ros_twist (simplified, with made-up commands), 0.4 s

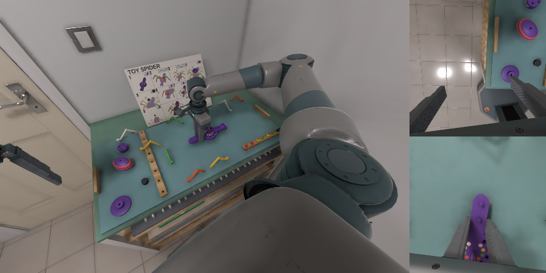R 498 -325 840, 0 0 -100, 99 -14 0, 29. L 476 214 1033, 0 0 -100, 0 -100 0, 128. Base. Head -39 49. Camera 116 -50 1383, 51 -41 -76, -63 -78 0

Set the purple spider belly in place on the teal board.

right_twist: {linear: {x: 0.000, y: 0.001, z: -0.022}, angular: {x: 0.00, y: 0.00, z: 0.00}}
right_gripper: {position: 0.000}
left_twist: {linear: {x: 0.000, y: 0.000, z: 0.000}, angular: {x: 0.00, y: 0.00, z: 0.00}}
left_gripper: {position: 0.128}
cmd_vel: {linear: {x: 0.000, y: 0.000}, angular: {z: 0.000}}
head: {pan: 0.00, tilt: 0.00}
